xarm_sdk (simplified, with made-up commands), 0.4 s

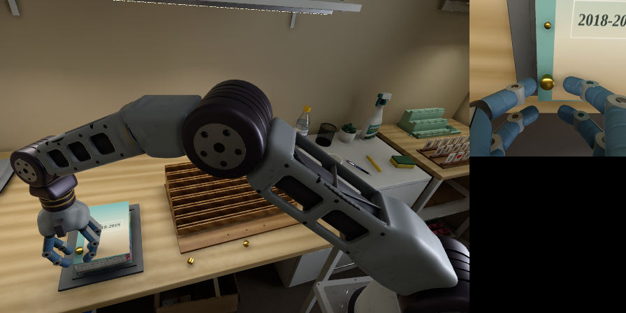R 941 -253 876, -3 12 -99, -98 -20 1, 28, tips 18 -19 146, 18 25 146, -18 19 146, -18 -19 147. Base. Camera 693 164 1458, -19 -79 -58, -98 16 10
arm.set_servo_cartesian([941.2, -253.3, 876.3, 179.6, 7.0, -78.6])
arm.set_gripper_position(191)
arm.move_thumb(18.1, -19.5, 146.4)
arm.move_index(18.4, 24.9, 146.3)
arm.move_middle(-18.4, 19.2, 146.5)
arm.move_ring(-18.4, -18.9, 146.5)
base.move(0.0, 0.0, 0.0)

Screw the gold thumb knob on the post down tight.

arm.set_servo_cartesian([929.7, -262.4, 875.9, 179.9, 7.3, -25.9])
arm.set_gripper_position(157)
arm.move_thumb(18.1, -19.9, 146.5)
arm.move_index(18.4, 20.4, 146.3)
arm.move_middle(-18.4, 18.5, 146.7)
arm.move_ring(-18.4, -18.5, 146.9)
base.move(-0.2, 0.0, 0.0)
